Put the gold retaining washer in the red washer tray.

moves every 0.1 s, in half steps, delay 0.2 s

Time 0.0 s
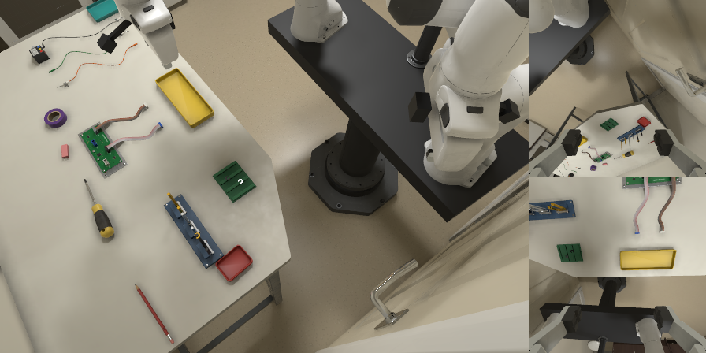C563 R434655405498600492445505583080e509603504 L568642337496600500491499400080e597633443

hold
L487504498499508498500
L465510493500520497500
L438518490499536493500
L414528487498550491500e500472479
L399532485496558493500e496470474
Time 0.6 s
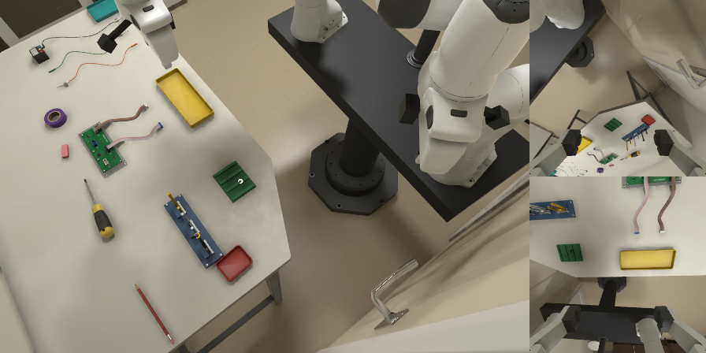C563 R434655405498600492445505583080e509603504 L563643336498600500480499402080e598631442

L396534482495560491500e494470468
L399534482493562492500e489472467
L398534483492562494500e485476465
L399534482492560494500e481478463
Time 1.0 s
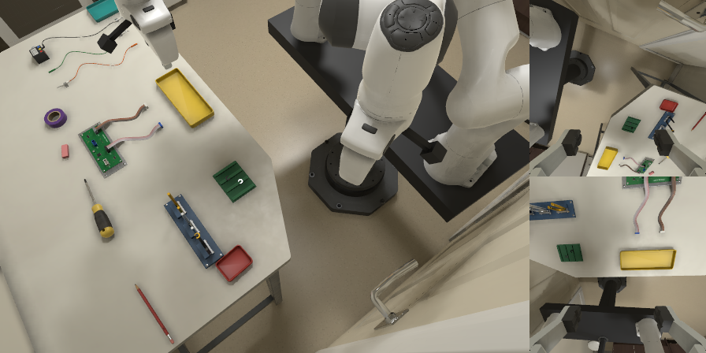C563 R434655405498600492445506583080e509603504 L541650333505600497440500420080e597624436

L399534482490558495460e478482463
L398536481490560498460e475486463
L398538481489560499460e473490463
L399540479489560499500e470494463
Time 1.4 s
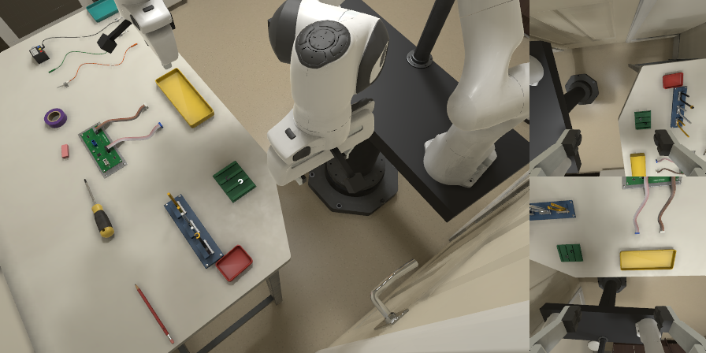C563 R434655405498600492445506583080e509603504 L519658329507599488410501456080e593619427

L399540479489560502500e467498462
L399542479489560502468e464502462
L401544481490560504500e463508461
L402546479488560505500
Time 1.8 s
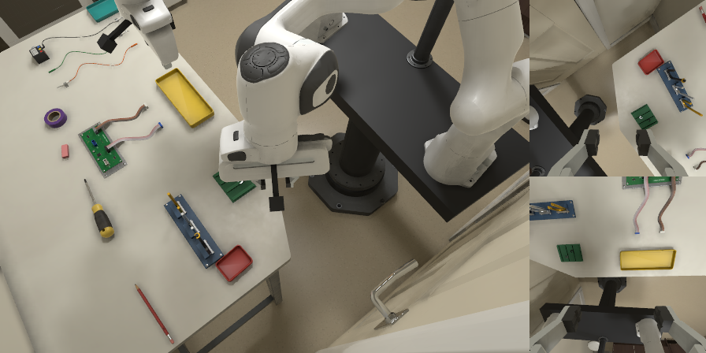C563 R434655405498600492445506583080e509603504 L497666325501598480400501500040e586617418

L404548478488560508500
L406552478491560508500
L408558477491560508500
L421558479491554508500
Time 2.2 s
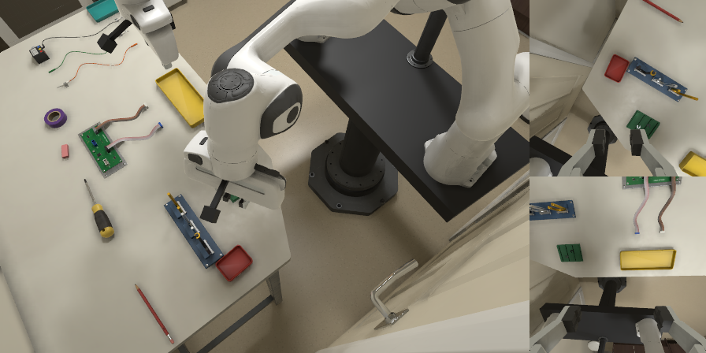C563 R434655405498600492445506583080e509603504 L475677321488596475411501545027e577620409

L439556482492546509500
L459546483495536510500
L474540486498526507500
L488526492498516504500
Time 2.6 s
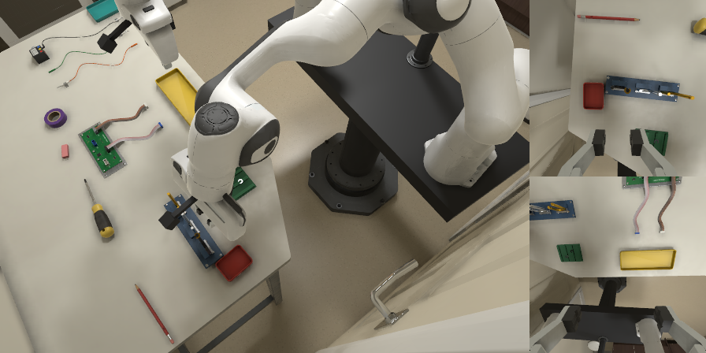C563 R434655405498600492445506583080e509603504 L460689317475594477435501576027e568625399

hold
hold
hold
L499502498
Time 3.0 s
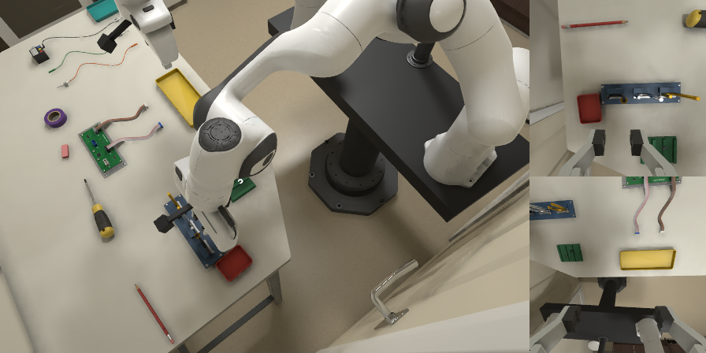C563 R434655405498600492445506583080e509603504 L457693316470593479443500582027e566627396

hold
hold
hold
hold
hold
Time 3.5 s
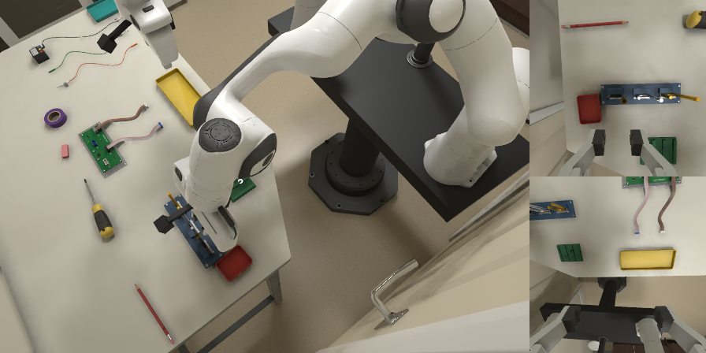C563 R434655405498600492445506583080e509603504 L457693315470593479443500582027e566627396

L496512501
L490526501500498500500
L482544500
L477552499498498501500
L477560499
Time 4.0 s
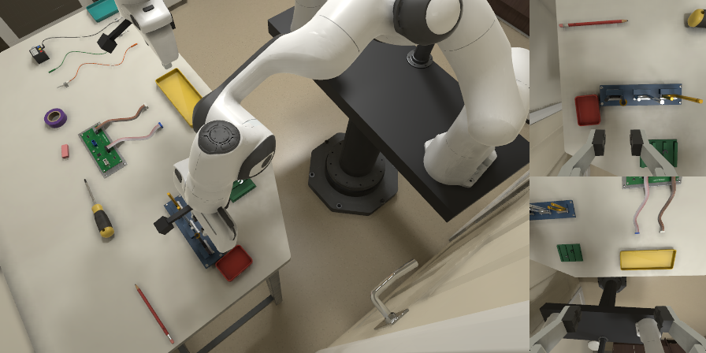C563 R434655405498600492445506583080e509603504 L456696316471593479442500581027e564629396

L482556495
L486540493500498500500
L492522494
L496512498
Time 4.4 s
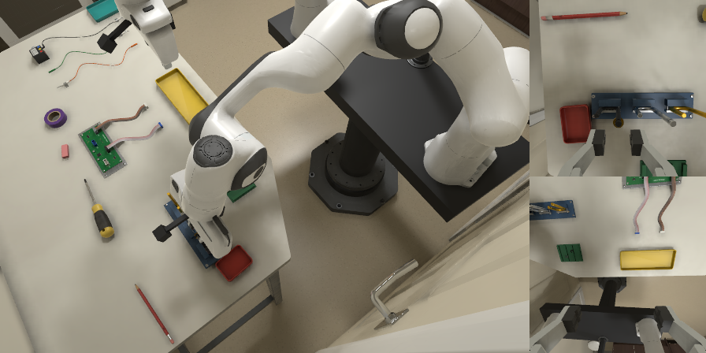C563 R434655405498600492445506583080e509603504 L451708315471593478441500581027e559636395

L499508498
L499504498
hold
hold
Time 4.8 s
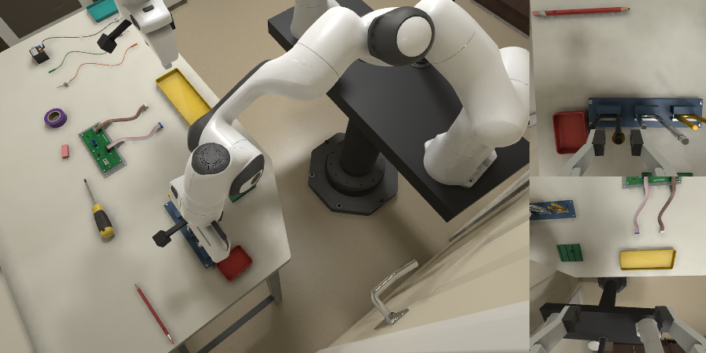C563 R434655405498600492445506583080e509603504 L450712314471593478440500580027e557639394

L498498501500500500473
hold
L500500500
hold
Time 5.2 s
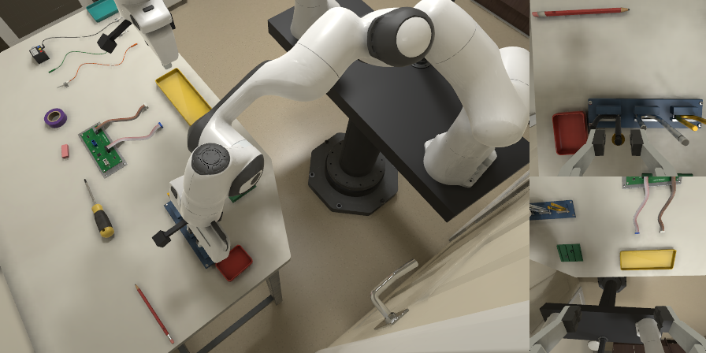C563 R434655405498600492445506583080e509603504 L450712314471593478440500580027e557639393

hold
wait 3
L504500502
L507500505
L512502508
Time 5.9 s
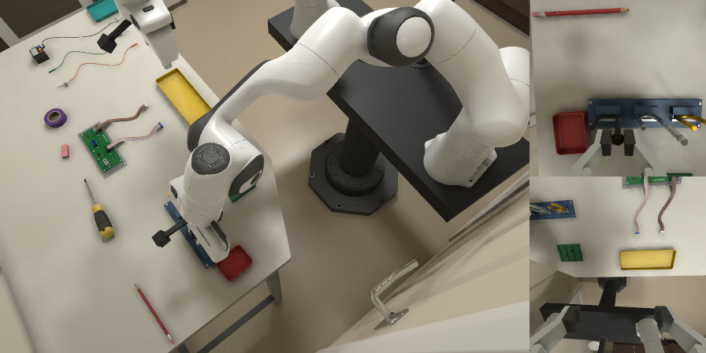C563 R434655405498600492445506583080e509603504 L450712314471593478440500580013e557639393

L515502511
L519500513
L522500516
L527500513
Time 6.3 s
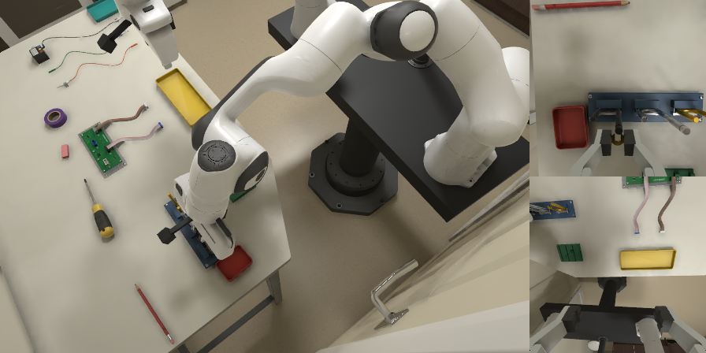C563 R434655405498600492445506583080e509603504 L453712316471593478440500580013e559637395

L535504507
L545506484
L552512465
L550518451502500499500
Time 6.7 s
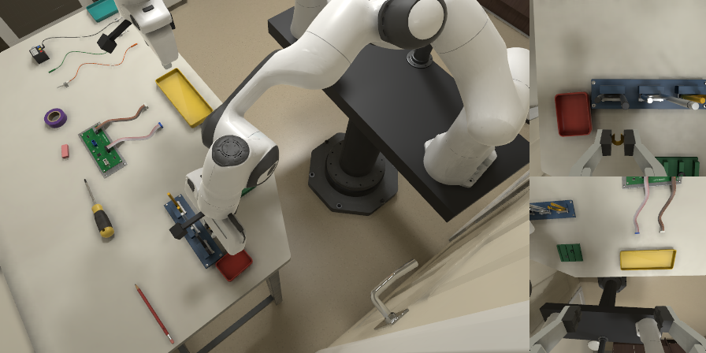C563 R434655405498600492445506583080e509603504 L460712318471593478441500580013e562633399

L544524448
L533528453502500499500e496498469
L521530466
L511528479
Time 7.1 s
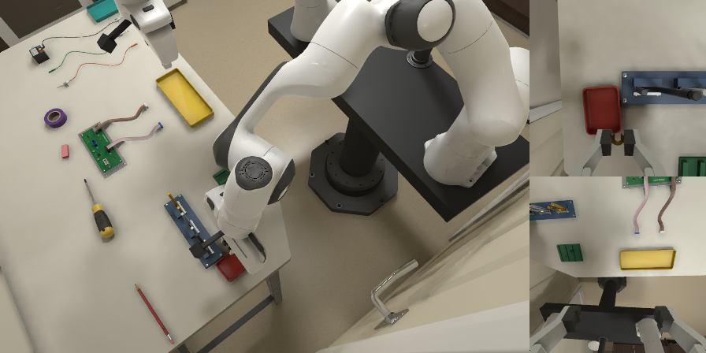C563 R434655405498600492445506583080e509603504 L470717307471593479441500581013e563630396

L506524492
L502514496
hold
L500500500
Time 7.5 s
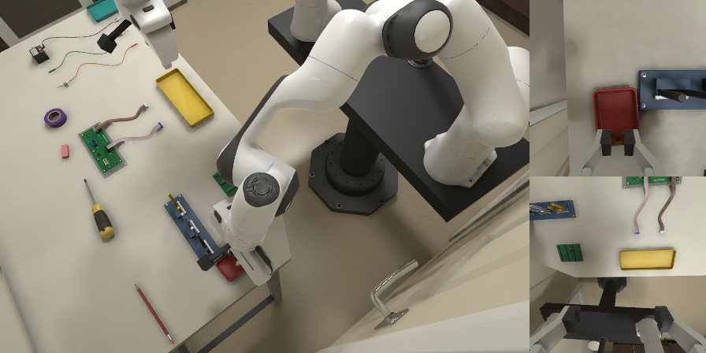C563 R434655405498600492445506583080e509603504 L472722303471594479441500581013e562631392

hold
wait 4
L500512500
L498524501
L500528500
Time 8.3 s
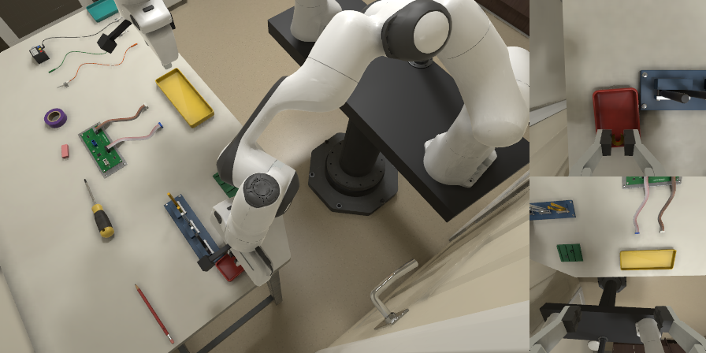C563 R434655405498600492445506583080e509603504 L472723303471593479441500581013e561632392

L500522500
L500516500502500499500
L498512501502500499510
L500506500500500500506
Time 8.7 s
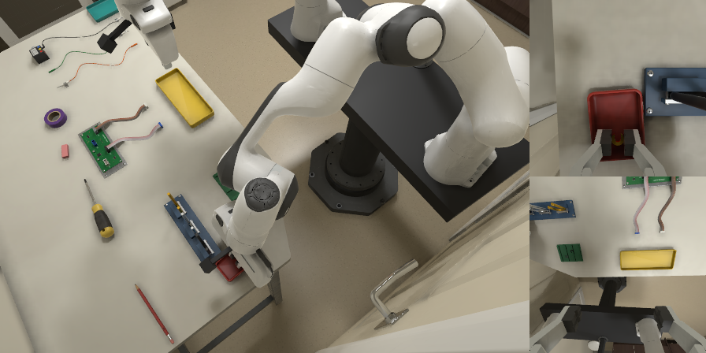C563 R434655405498600492445506583080e509603504 L472728303471594479441500581013e560634391

hold
hold
hold
hold
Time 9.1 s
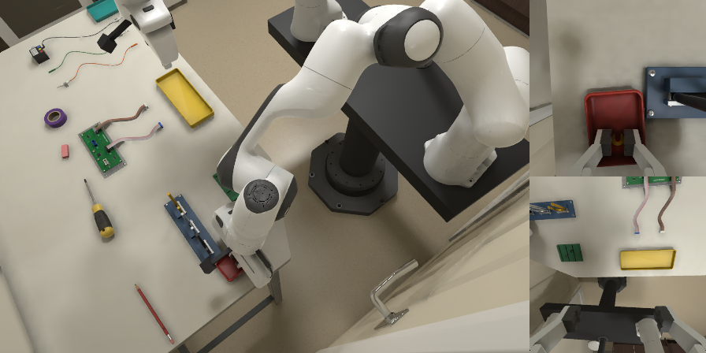C563 R434655405498600492445506583080e509603504 L472729303472594479441500581017e559635391

hold
hold
L500488500
L502474499
L507458505
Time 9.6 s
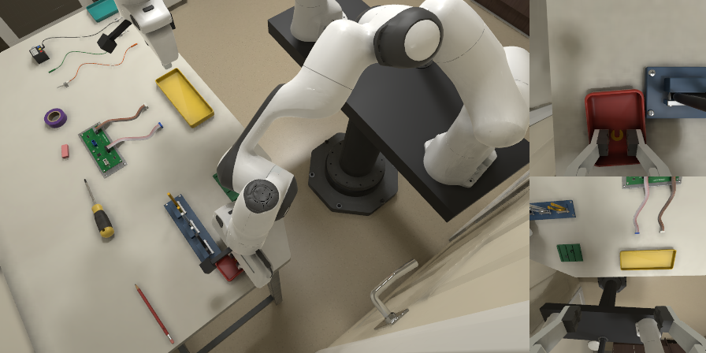C563 R434655405498600492445506583080e509603504 L472729303472594479441500581019e559635391

L512448511500500500540
L518434514500500500540
L520428514500500500540
L520434514500500497540
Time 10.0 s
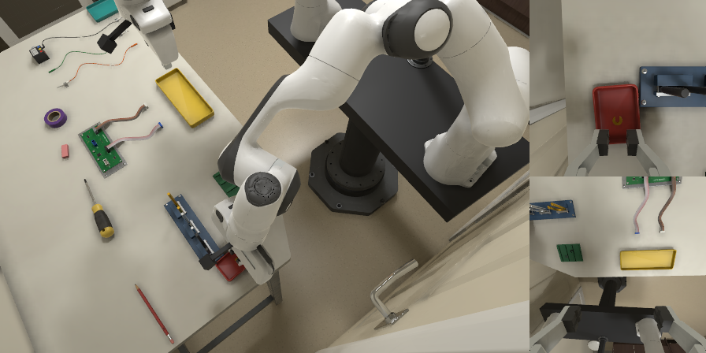C563 R434655405498600492445506583080e509603504 L474721304471594479441500581019e563630393

L516446512500500497540
L511462509500500500529
L508474506e517482501
L503488503e509490498
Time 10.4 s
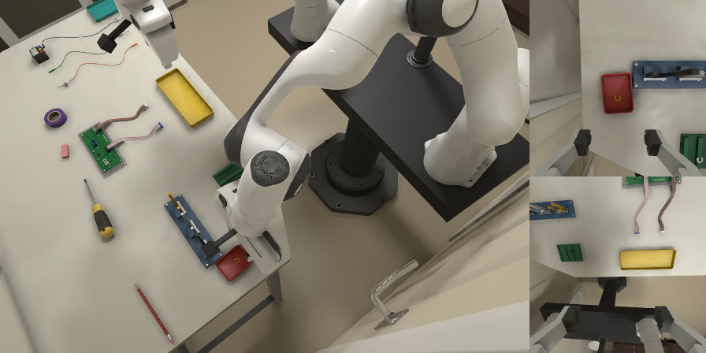C563 R434655405498600492445506583080e509603504 L478707307472594479441500581059e570622397

hold
L500500500
hold
hold
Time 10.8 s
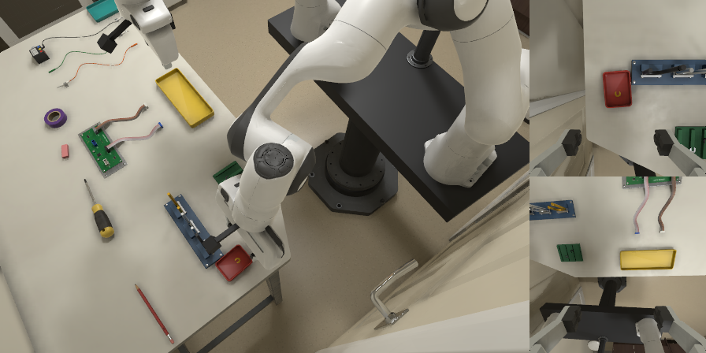C563 R434655405498600492445506583080e509603504 L479703308472594479441500581080e572619397

hold
hold
hold
hold
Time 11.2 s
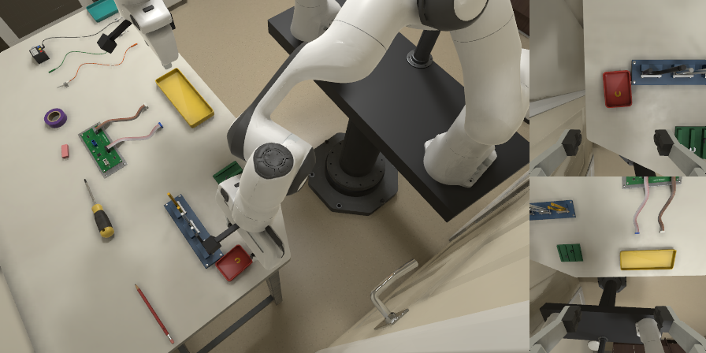C563 R434655405498600492445506583080e509603504 L479703308472594479441500581080e572619397

hold
hold
hold
hold
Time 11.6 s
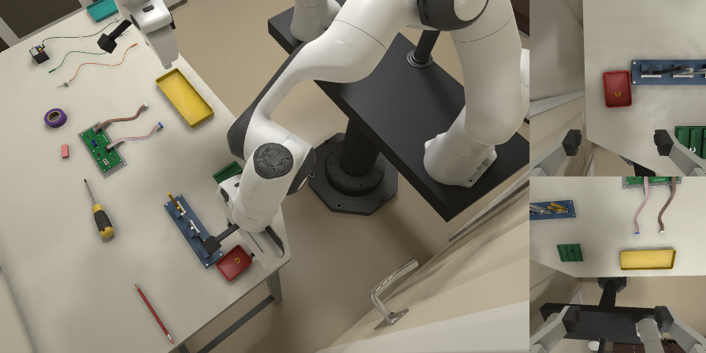C563 R434655405498600492445506583080e509603504 L479703308472594479441500581080e572619397

done
